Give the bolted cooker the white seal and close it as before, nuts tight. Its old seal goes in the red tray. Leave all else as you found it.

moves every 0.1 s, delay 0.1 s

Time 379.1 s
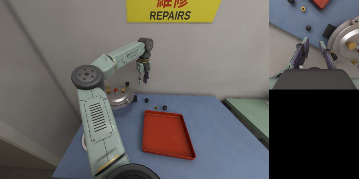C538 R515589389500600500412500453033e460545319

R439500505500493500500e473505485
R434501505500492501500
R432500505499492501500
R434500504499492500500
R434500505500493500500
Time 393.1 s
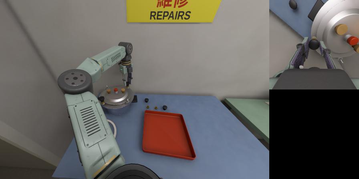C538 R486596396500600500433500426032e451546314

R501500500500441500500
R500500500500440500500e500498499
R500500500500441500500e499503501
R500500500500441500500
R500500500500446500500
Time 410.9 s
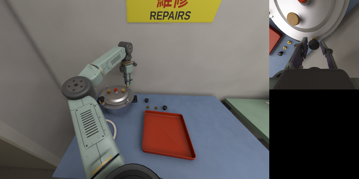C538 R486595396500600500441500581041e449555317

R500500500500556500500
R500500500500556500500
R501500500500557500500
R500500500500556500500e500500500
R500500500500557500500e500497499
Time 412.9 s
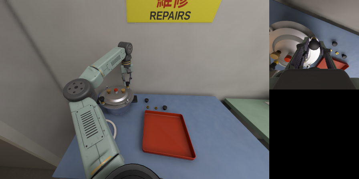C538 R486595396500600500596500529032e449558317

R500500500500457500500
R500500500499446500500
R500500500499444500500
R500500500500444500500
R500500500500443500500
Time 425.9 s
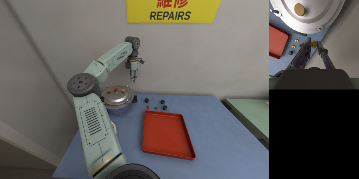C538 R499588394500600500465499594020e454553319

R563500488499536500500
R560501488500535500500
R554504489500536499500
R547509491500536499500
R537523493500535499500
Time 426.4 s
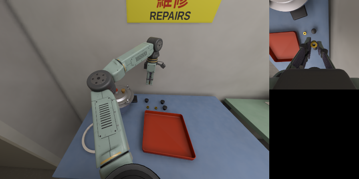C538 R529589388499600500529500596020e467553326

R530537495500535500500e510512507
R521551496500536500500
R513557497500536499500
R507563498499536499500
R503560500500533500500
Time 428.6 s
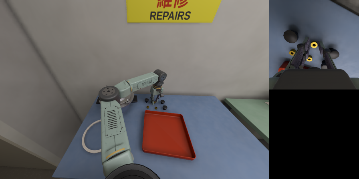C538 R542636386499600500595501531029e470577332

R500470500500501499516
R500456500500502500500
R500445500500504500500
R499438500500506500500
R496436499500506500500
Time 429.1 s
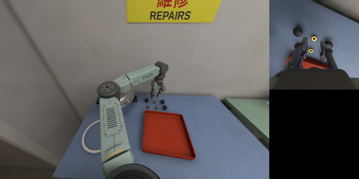C538 R542619386500600500596500528045e471568331

R491435497500506500500
R485442495500506500500
R476451492500506500500
R467467489500505500500
R459483486500505500500
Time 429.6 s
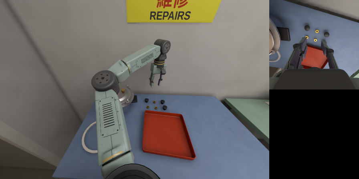C538 R536588383500600500599500517046e470553327

R450493484499506501500e458493476
R443498481499506501500e453492470
R439500479499506500500e452497467
R437501478499506500500
R436501479499506500500e456503462
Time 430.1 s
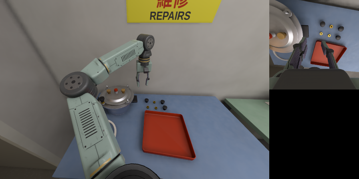C538 R510583375500600501600500507046e448550314

R437500479499506500500e461494456
R436500478500506500500e464496455
R436500478500506501500
R437500479499506501500
R438501479499505501500
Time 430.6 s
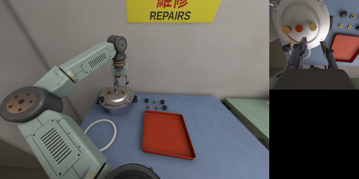C538 R477583363500600501600500496046e428551292

R443503480499505500500e481499459
R452506483500506500500e486496464
R466509489500505501500e491499476
R480512494500504501500e493507488
R491511497499503500500e496507495
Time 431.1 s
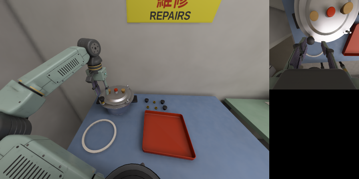C538 R451586354500600501599500486046e418553274

R497508499
R499504500
R500502500
hold
hold
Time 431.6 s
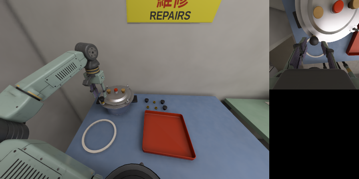C538 R448589353500600500599500484046e417555273

hold
R500507501500503500500
R500514501500507501500
R500516500500506500500
R500512500501503500500
R499508500
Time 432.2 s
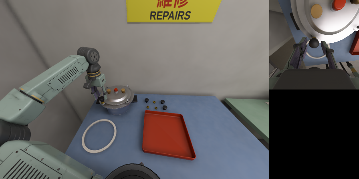C538 R448594353500600500597500477046e416557273

R500506500500501500500
hold
R500501500
R500500500500500500477
hold
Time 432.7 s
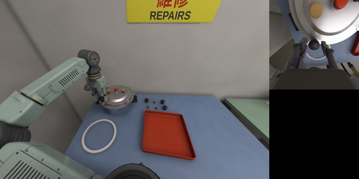C538 R448596354500600500597500476046e416559273

R500500500
hold
hold
hold
hold
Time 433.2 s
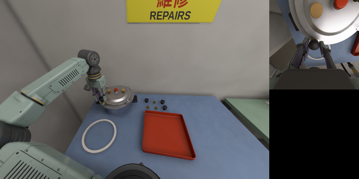C538 R448596354500600500597500476033e416559273

hold
hold
hold
R500500500500476500500
R500500500500453500500
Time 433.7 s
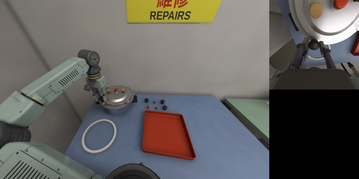C538 R448596354500600500598500478032e416559273

R500500500500442500500
R500500500500442500500
R500500500500441500500
R500500500500441500500e506479494
R500500500500442500500
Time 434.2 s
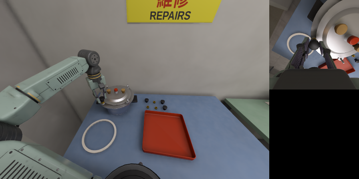C538 R448596354500600500570500572032e417552270

R500500500500441500500e504489497
R500500500500441500500e501497499
R500500500500442500500e499502501
R500500500500441500500e499501500
R500500500500441500500e501498499
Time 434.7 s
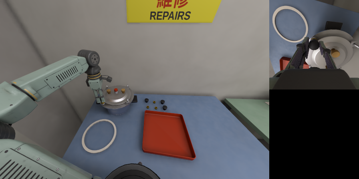C538 R448596353500600500473500596032e419547269

R500500500500442500500e500500500
R500500500500441500500e500500500
R500500500500442500500e499503501
R500500500500441500500
R500500501500441500500e500501501
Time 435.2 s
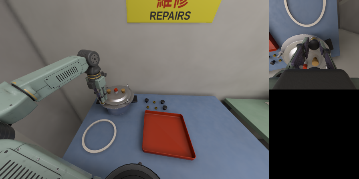C538 R448596353500600500403500525032e419547269

R500500501500442500500e501499501
R500500501500441500500e500501501
R500500501500440500500e501498500
R500500501500441500500e499502501
R500500501500441500500e500500500
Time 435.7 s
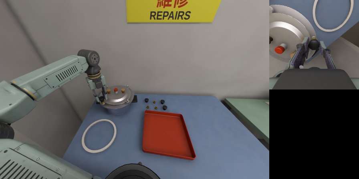C538 R448596353500600500430500429032e419546269

R500500501500442500500e499502501
R500500500500442500500e500501501
R499500500500441500500e501498500
R499500500500441500500e500500500
R499500500500440501500
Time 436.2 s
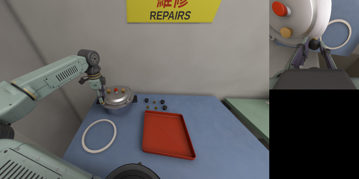C538 R448596353500600500525500403032e419546269

R500500500500445500500e505488498
R499500500500465500500
R499500500500485500500
hold
hold
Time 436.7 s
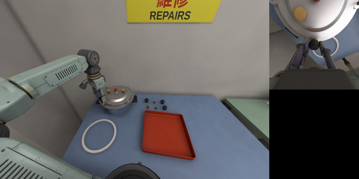C538 R448596353500600500578500437032e420543268

R500500500500500500510
R500500500500500500509
hold
hold
R500500500500505500500
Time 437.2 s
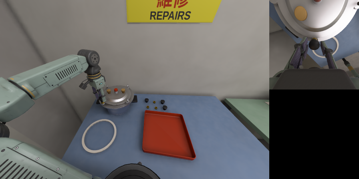C538 R448596354500600500578500438041e421543268

R500500500500524500500
R500500500500544500500
R500500500500556501500
R500501500500558501500e493521506
R500501500500559500500
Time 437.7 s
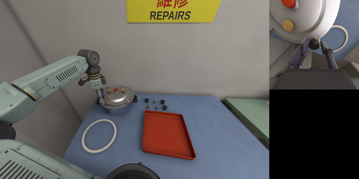C538 R448596353500600500527500404041e419547269

R500501500499559500500
R500500500500558500500
R500499500500559500500e499504501
R500500500500558500500
R500500500500560500500e501496500
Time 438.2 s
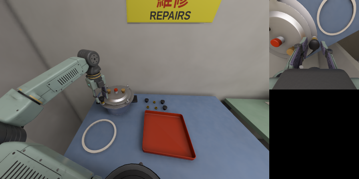C538 R448596353500600500430500428041e416556271

R500501500500559500500e501496499
R499500500500559501500
R500500500500558500500e500500500
R501500500500559500500e500499500
R500499500500559500500e500501501
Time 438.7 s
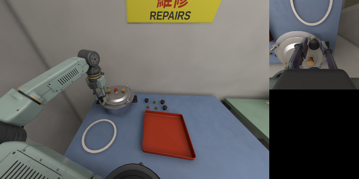C538 R448596353500600500403500524041e417556271

R500500500500559500500e500500499
R499500500500558500500
R500500500500559500500e501495499
R501500500499559500500
R500500500500559500500e500501501
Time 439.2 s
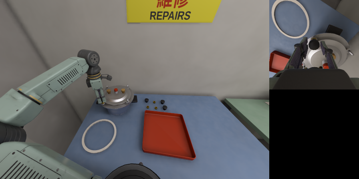C538 R448596353500600500472500596041e417556271

R500501500500558500500e500500499
R499500500500559500500e500500500
R500499500500559500500e501497500
R500500500500556500500e501498500
R500500500500535500500
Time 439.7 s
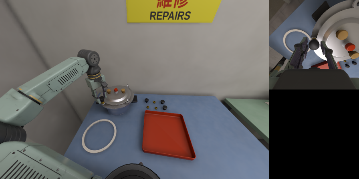C538 R448596353500600500568500573041e417555271

R500500500500515500500
hold
R500500500500500500482
hold
hold
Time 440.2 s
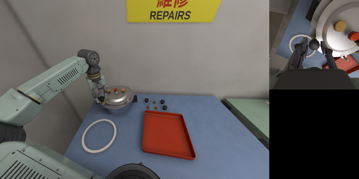C538 R448596353500600500583500556039e417555271

hold
hold
hold
hold
hold
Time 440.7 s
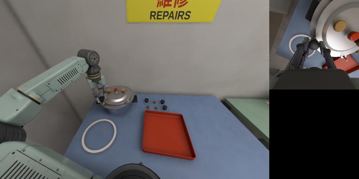C538 R448596354500600500583500556032e417555271

R500500500500496500500
R500500500500477500500
R500500500500455500500
R500500500500443500500
R500500500500442500500e506479494
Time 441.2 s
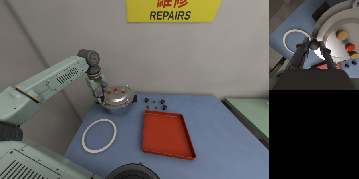C538 R448596354500600500553500585032e417553271

R500500500500441500500
R500500500500441500500e503492498
R500500500500443500500
R500500500500442500500e498505501
R500500500500441500500
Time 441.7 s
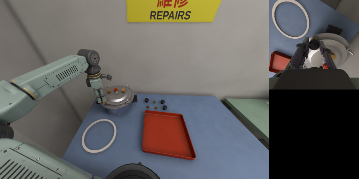C538 R448595353500600500463500593032e419546269

R500500500500440500500e500500501
R500500500500442500500e500500500
R500500500500442500500e499503501
R500500500500442500500e500500500
R500500500500440500500e501497500
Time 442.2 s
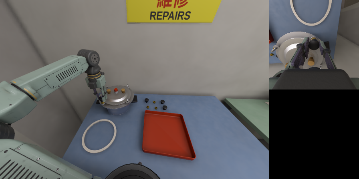C538 R448596353500600500400500505032e419546269

R500500501500441500500e500500500
R500500501500441500500e500500500
R500500501500441500500e499503501
R500500500500441500500e500500500
R500500500500441500500e499503501
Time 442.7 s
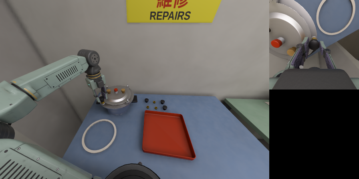C538 R448596353500600500446500416032e419546269

R499500500500442501500
R499500500500441501500e500501501
R499500500500441500500
R499500500500441500500e503492498
R499500500500445501500
